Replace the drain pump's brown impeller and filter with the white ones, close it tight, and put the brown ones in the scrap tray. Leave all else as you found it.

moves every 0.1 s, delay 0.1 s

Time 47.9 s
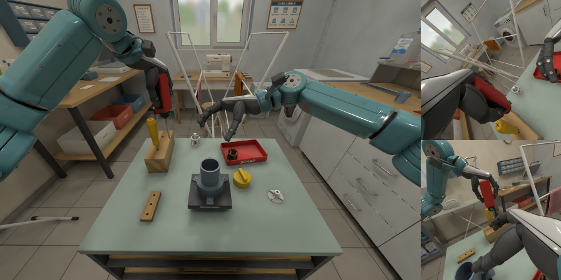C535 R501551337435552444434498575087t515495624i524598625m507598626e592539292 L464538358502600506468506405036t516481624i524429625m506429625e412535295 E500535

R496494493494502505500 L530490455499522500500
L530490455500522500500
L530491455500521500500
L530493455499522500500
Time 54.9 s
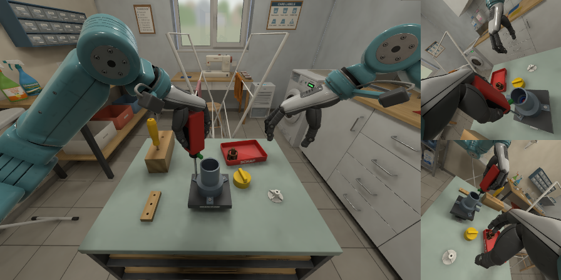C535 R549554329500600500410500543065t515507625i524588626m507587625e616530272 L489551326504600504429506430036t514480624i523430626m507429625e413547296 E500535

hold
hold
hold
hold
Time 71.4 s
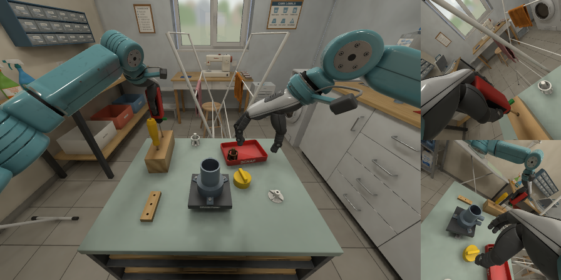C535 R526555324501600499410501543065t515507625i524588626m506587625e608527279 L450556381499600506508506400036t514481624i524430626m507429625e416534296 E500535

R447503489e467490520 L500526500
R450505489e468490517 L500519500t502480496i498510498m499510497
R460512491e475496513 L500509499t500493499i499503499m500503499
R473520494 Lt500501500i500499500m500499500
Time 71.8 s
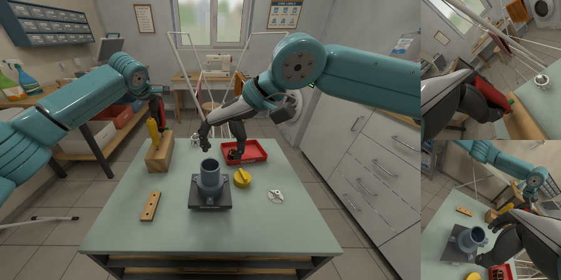C535 R504557320501600500410501543065t515507625i524588626m506587625e595523287 L450566381500600506508506400037t514481624i524429626m507429625e413540296 E500535

R487516497 Lt500501500i501499500m500499500
Lt500502500i500498500m500498500
Lt500502500i500498500m500498500
Lt500505500i500493500m500495500
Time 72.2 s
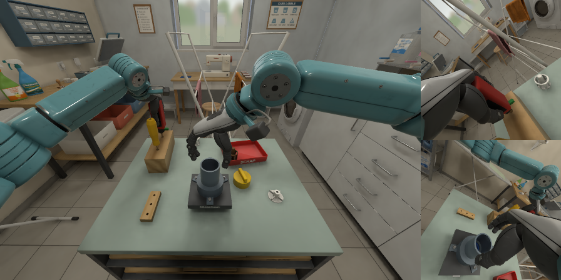C535 R499562319500600500410501543065t515507625i524588626m506587625e590524290 L449566381500600506508506400042t514483624i524427626m507426626e413540296 E500535

R500500500 Lt501510500i500487500m500490500
Lt501510500i500484499m500489500
Lt501506500i500492500
Lt500501500i500498500
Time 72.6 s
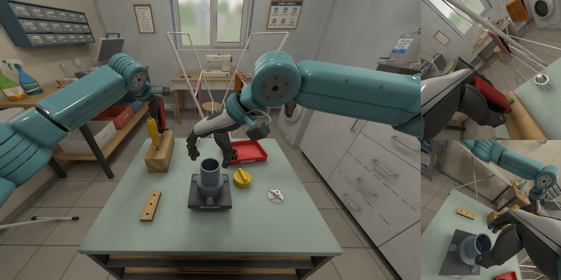C535 R499562319500600500410500543065t515507625i524588626m506587625e590524290 L450566381500600505508505400064t515493625i524413625m507416626e413540296 E500535

R500501500 Li500502500
R500508501
R500516501
R500520501
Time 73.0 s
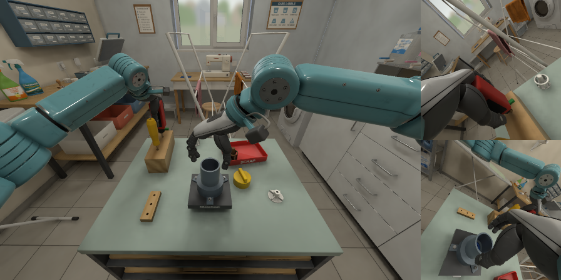C535 R499565319500600500410500543065t515507625i524588626m506587625e590525291 L450566381500600505508505400064t515493625i524414625m507414626e413540296 E500535

R500518500
R500511500
hold
hold
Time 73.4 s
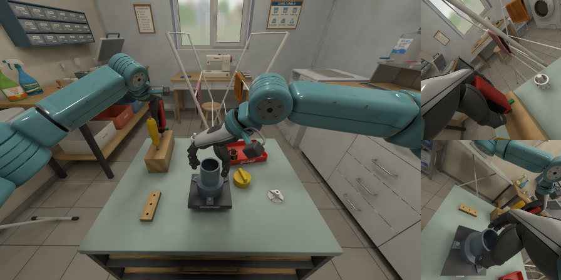C535 R499571319500600500410500543065t515507625i524588626m506587625e590528291 L450566381500600505508505400064t515493625i524414625m507414626e413540296 E500535

Rt500501500i500499500m500497500
Rt500504500i500497500m500495500
Rm500495500
Ri500497500m500495500
Rt500503500i500497500m500495500
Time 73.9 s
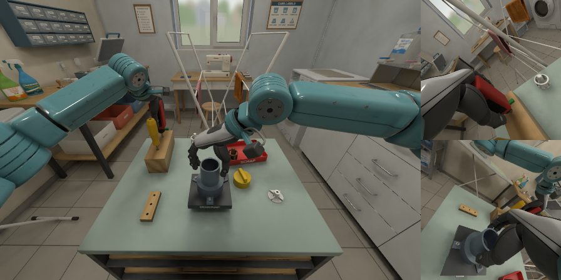C535 R499571319500600500410500543059t515510625i524585626m506583625e590528291 L450566381500600505508505400064t515493625i524414625m507414626e413540296 E500535

Rt500503500i500497500m500495500
Rt500504500i500496500m500495500
Ri500496500m500495500
Rt500504500i500496500m500498500
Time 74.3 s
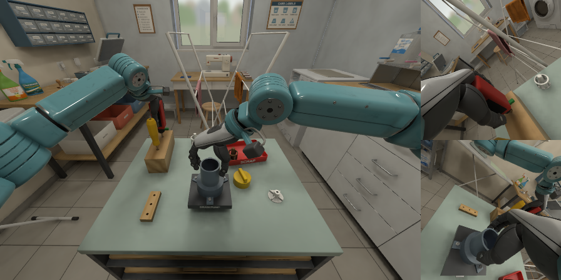C535 R499571319500600500410500543051t515513625i524581626m506577626e590528291 L450566381500600505508505400064t515493625i524414625m507414626e413540296 E500535

Rt500499500i500495500m500500499
Ri500495500
Ri500494500
Ri500494499
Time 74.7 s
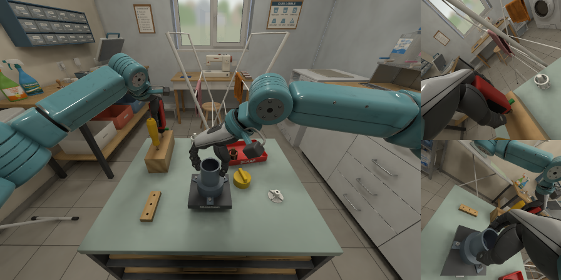C535 R499571319500600500410500543049t515512625i524576626m506577625e590528291 L450566381500600505508505400064t515493625i524414625m507414626e413540296 E500535

Rt500508499i500496499m500497500
Rt501517498i499494499m500494499
Rt502524496i499491498m500491498
Rt502522496i499490498
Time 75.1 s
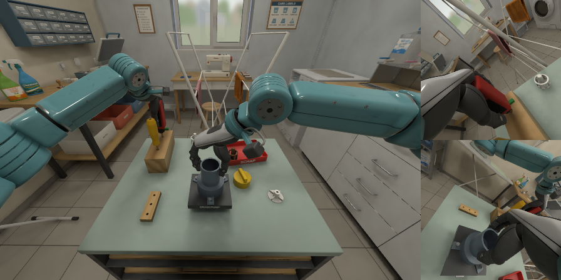C535 R499571319500600500410500543045t515514624i524575626m506575625e590528291 L450566381500600505508505400064t515493625i524414625m507414626e413540296 E500535

R500498500t502522496i499487498m500489498
R500496500
R500495500
R500495500
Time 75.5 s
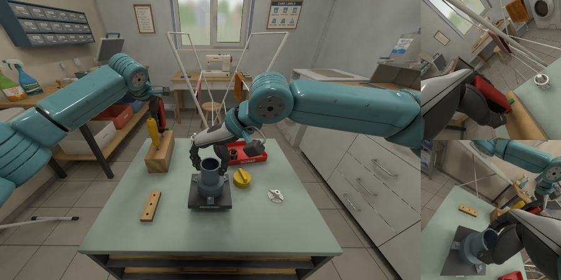C535 R499570319500600500410500543044t515515624i524574626m507575625e590528291 L450566381500600505508505400064t515493625i524414625m507414626e413540296 E500535

hold
hold
hold
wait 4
R500487500 L500488500
